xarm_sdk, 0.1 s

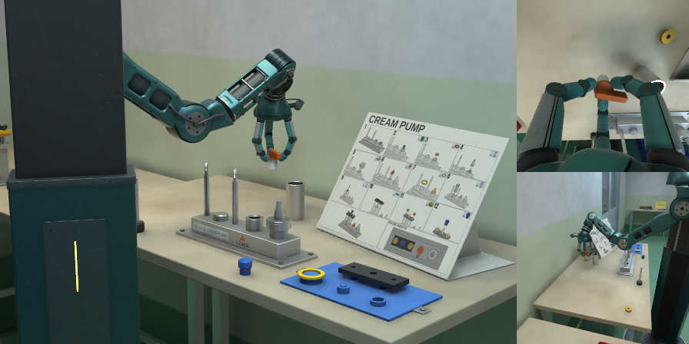R 289 -488 989, 0 0 -100, -100 2 0, 27, tips 0 -20 152, 20 11 152, -19 11 152. Base. Camera -1693 -35 1397, 96 -20 -22, -21 -98 0
arm.set_servo_cartesian([288.8, -487.8, 988.7, -179.9, -0.2, -90.9])
arm.set_gripper_position(154)
arm.move_thumb(0.0, -20.0, 151.9)
arm.move_index(19.6, 11.3, 152.4)
arm.move_middle(-19.4, 11.2, 152.4)
base.move(0.0, 0.0, 0.0)

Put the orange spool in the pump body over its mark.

arm.set_servo_cartesian([288.6, -488.6, 996.1, -179.9, -0.2, -92.4])
arm.set_gripper_position(69)
arm.move_thumb(0.0, -12.9, 149.1)
arm.move_index(9.3, 5.7, 147.9)
arm.move_middle(-9.0, 5.5, 147.9)
base.move(0.1, 0.0, 0.0)
